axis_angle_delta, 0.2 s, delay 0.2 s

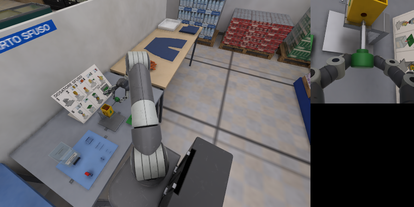R 571 -304 150, 17 68 -72, 95 10 31, 33, tips 0 -29 175, 30 95 176, 0 27 178, -30 95 176. Camera -20 92 908, 32 -53 -79, -85 -52 0

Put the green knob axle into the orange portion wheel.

position: -0.2 1.5 0.0; rotation: 0.18 -0.70 -0.69 1.0; gripper: 1.8; thumb: 0.0 1.1 -0.3; index: 0.0 0.1 0.0; middle: 0.0 -1.8 -0.6; ring: 0.0 0.0 0.0
